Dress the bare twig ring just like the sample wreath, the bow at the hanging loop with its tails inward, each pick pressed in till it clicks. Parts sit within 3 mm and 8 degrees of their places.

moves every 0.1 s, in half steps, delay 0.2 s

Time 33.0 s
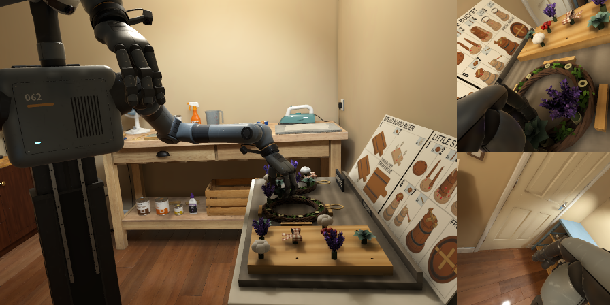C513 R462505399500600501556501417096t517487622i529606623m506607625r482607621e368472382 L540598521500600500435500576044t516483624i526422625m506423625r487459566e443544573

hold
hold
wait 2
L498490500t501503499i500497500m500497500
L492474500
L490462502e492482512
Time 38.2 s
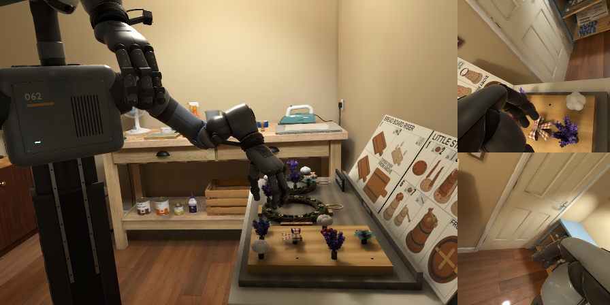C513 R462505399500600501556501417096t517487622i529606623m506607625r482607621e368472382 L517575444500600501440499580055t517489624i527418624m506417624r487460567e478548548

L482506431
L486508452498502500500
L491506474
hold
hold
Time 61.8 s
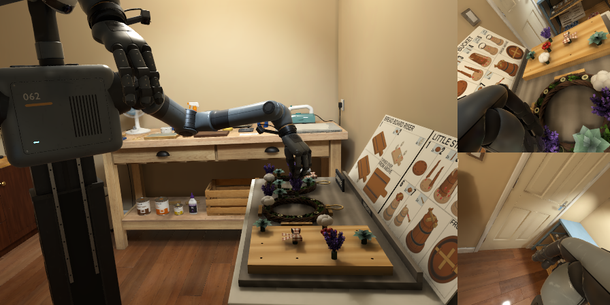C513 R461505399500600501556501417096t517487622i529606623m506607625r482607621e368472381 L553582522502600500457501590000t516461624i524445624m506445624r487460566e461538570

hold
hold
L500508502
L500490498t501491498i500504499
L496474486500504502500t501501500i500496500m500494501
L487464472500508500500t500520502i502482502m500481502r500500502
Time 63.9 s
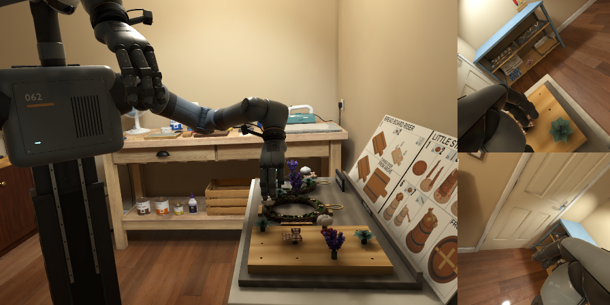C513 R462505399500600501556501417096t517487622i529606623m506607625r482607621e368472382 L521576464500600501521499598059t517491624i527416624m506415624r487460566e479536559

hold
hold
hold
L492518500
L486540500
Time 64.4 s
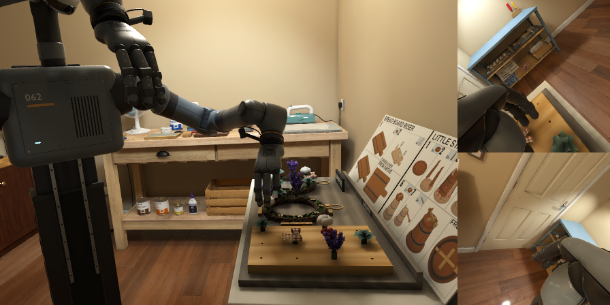C513 R462505399500600501556501417096t517487622i529606623m506607625r482607621e368472382 L519576461500600500524500597059t517491624i527416624m506415624r487460566e480536558

L490560500
L496570502
L498566502
L500554502
L500538500
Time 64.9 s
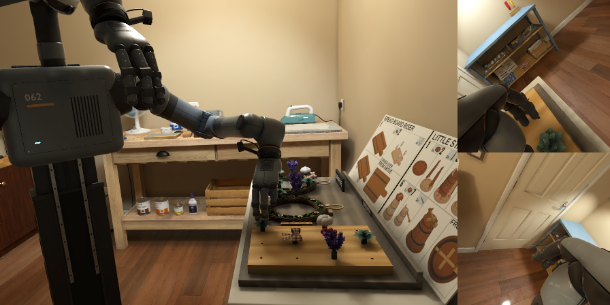C513 R462505399500600501556501417096t517487622i529606623m506607625r482607621e368472382 L517590461500600500524500597059t517491624i527416624m506415624r487460566e477540558

L500524500
L500512500
hold
hold
Lt500497500i500503500m500503500
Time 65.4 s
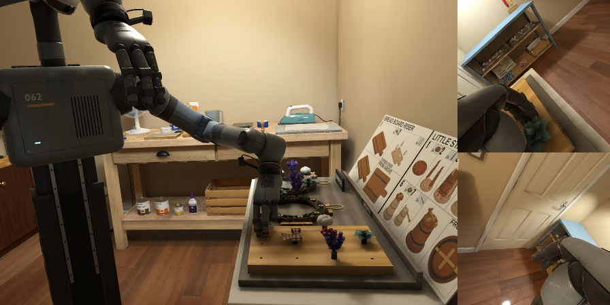C513 R462505399500600501556501417096t517487622i529606623m506607625r482607621e368472382 L517598461500600500524500597059t517491624i527416624m506415624r487460566e476542557

Lt500492500i499509500m500508500
Lt500488500i499512500m500512500
Lt500489500i499512500m500512500
Lt500490500i499510500m500511500
Lt500495500i500505500m500505500
Lt501498499i500502499m500501499
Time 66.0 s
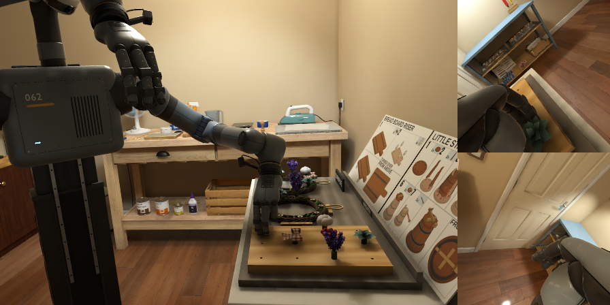C513 R462505399500600501556501417096t517487622i529606623m506607625r482607621e368472382 L517597460500600500524500597035t517480624i526429625m506429625r487460566e476542557

Lt502488497i500506498m500504498r500500498
Lt503478494i499511497m500508497r500500497
Lt502477493i499512497m500509496
Lt502478494i499515497m500508498r500500497
Lt502484496i499514497m500506499r500500497
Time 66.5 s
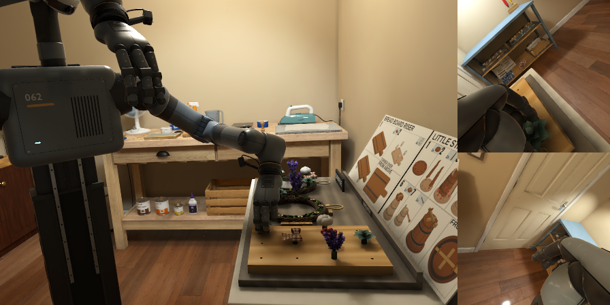C513 R462505399500600501556501417096t517487622i529606623m506607625r482607621e368472382 L517598461500600500524500597017t517470621i525433624m506438622r487460564e476542557

Lt502488497i499516496m500504499
Lt502488497m500505499r500500497
Lt502490498i499510498m500503500
L498498500t501496500i500505500m500498502r500499497
L498486500t501501501i500502500m500496502
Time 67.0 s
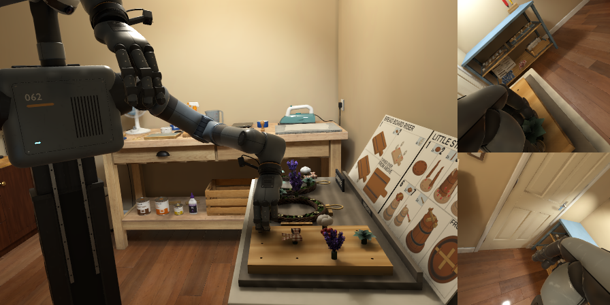C513 R462505399500600501556501417096t517487622i529606623m506607625r482607621e368472382 L517597460500600500524500597009t517466621i525437623m506444621r487460560e476542557

L500472500t500504501i500502500m500496501r500499498
L502454502t500504501i500501500m500496501r500499499
L504444506t500501501i500503500m500499501r500499501
L515448524t500500501i500502500m500499501r500500502
L527458541r500501503
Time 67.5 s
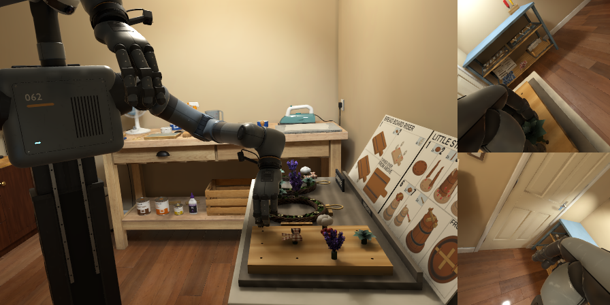C513 R462505399500600501556501417096t517487622i529606623m506607625r482607621e368472382 L517588461500600500524500597017t516471623i525437624m506439623r487458557e477540558

L542474561t500499500i500501500r500501504
L549488572t500499500
L548498570t501500500i500501500r500500503
L542502561i500501500e496488510
L532508547m500499501r500501502
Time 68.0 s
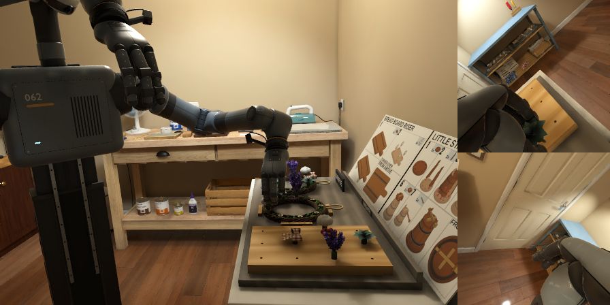C513 R462505399500600501556501417096t517487622i529606623m506607625r482607621e368472382 L528582477500600500524500597018t516472624i525437625m506439624r487459562e475536562

L521510531t500499500
L511506516
Lr500500501
hold
hold
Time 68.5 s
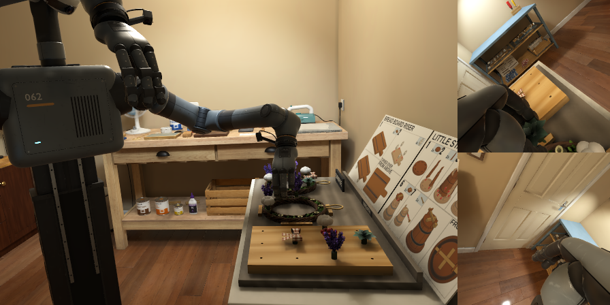C513 R462505399500600501556501417096t517487622i529606623m506607625r482607621e368472382 L533584484500600500524500597019t517473624i525437625m506438625r487460564e474535563

hold
L500516500
L500530500
L500540500
L500542500
L500536502
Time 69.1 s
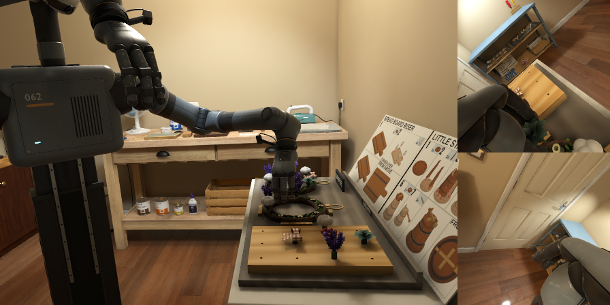C513 R462505399500600501556501417096t517487622i529606623m506607625r482607621e368472382 L533590484500600500524500597020t517473624i525437625m506438625r487460565e474537562

L498528502
L500522502
L500518500
hold
hold
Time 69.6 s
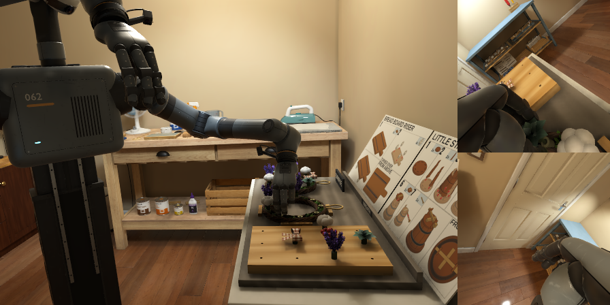C513 R462505399500600501556501417096t517487622i529606623m506607625r482607621e368472382 L533597484500600500524500597020t517473624i525437625m506438625r487460565e473539561

hold
Lt500499500i500501500
hold
Lt500501500i500499500
Lt500501500i500499500m500498500
Lt500502500i500498500m500497500
Lt500503500i500497500m500496500
Lt500505500i501494500m500493500
Lt500509500i501489500m500488500r500500501
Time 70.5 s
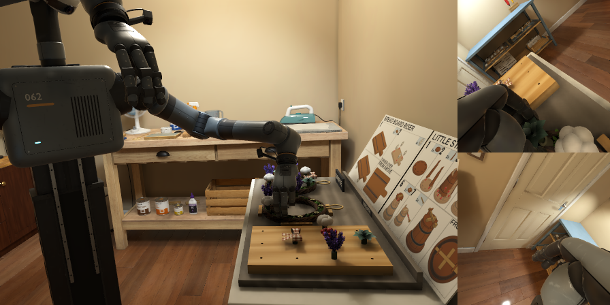C513 R462505399500600501556501417096t517487622i529606623m506607625r482607621e368472382 L533598484500600500524500597024t516476624i525434625m506436625r487460565e473540561

Lt501510500i501488500m500487500
Lt501507500r500500501
Lr500500501
hold
hold
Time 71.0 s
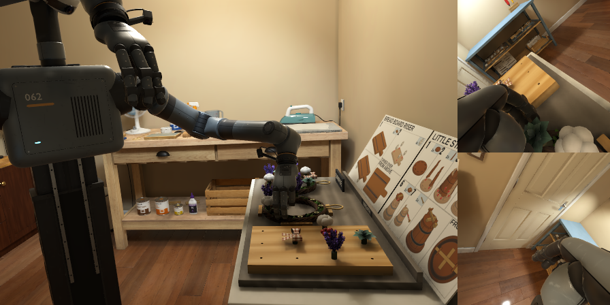C513 R462505399500600501556501417096t517487622i529606623m506607625r482607621e368472382 L533598484500600500524500597050t517487624i527420625m506420625r487460566e473540561

hold
L500498502t500501500i500498500m500498500
L498484504t500503500i500497500m500497500
L496466504
L498458502
L500460502t500497500i500503500m500503500
L500474500t500491500i499508500m500509500
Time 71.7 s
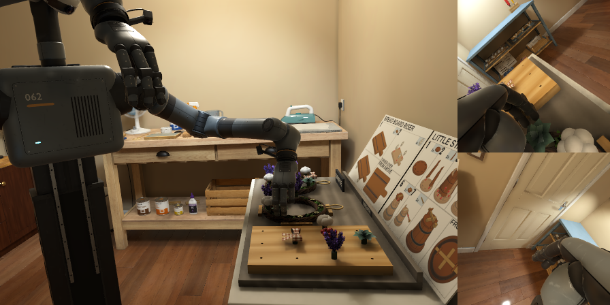C513 R462505399500600501556501417096t517487622i529606623m506607625r482607621e368472382 L533593485500600500524500597055t517489624i527418625m506418625r487460566e473538563

L500488498t500489500i499512500m500512500
Lt500489500i499513500m500512500
Lt500489500m500511500
Lt500490499i499507499m500506499
Lt500495499m500504499
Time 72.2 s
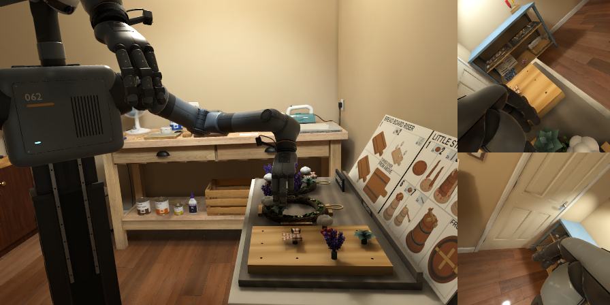C513 R462505399500600501556501417096t517487622i529606623m506607625r482607621e368472382 L533588485500600500524500597027t517476624i525432625m506433625r487460566e473537563

Lt500499499i500503499
Lt500493498i500505499m500505499r500500499
Lt500498500i500503500m500503500r500500501
Lt500498501m500502501
Lt501493498i500503499m500503499r500500499
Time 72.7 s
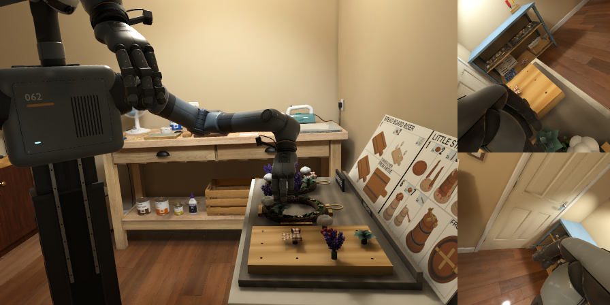C513 R462505399500600501556501417096t517487622i529606623m506607625r482607621e368472382 L533588485500600500524500597012t517467622i525439624m506439624r487460566e473537563

Lt500501500i500500501m500500501r500500499
Lt500495499i500502500m500503499
L500502502t501488496i500506498m500506497r500500498
L500512502t499500501i500503500m500503500r500500501
L498520502t499502502i500502501m500502502
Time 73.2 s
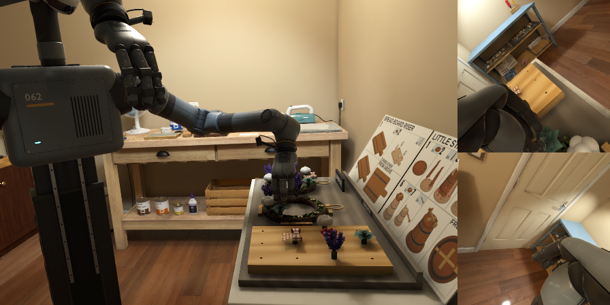C513 R462505399500600501556501417096t517487622i529606623m506607625r482607621e368472382 L533588485500600500524500597002t517461622i524442624m506443623r487460566e473537563

L496522502t499504503
L496524506t500498501i500502501m500504501
L498524508t500501500i500502501m500504501
Lt501492498i500500499m500501500r500500499
Li500499499m500500499r500500498
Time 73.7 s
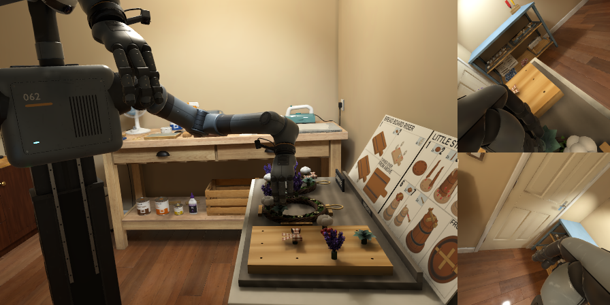C513 R461505399500600501555501417096t517487622i529606623m506607625r482607621e368472382 L532590485501600499524500597000t516465624i524449624m506449624r487460567e473538563

hold
L498516502m500499500r500500498
L498500496
L500478490t501497498i500498501m500498500
L501448484t501510501i501487503m500487502r500500501
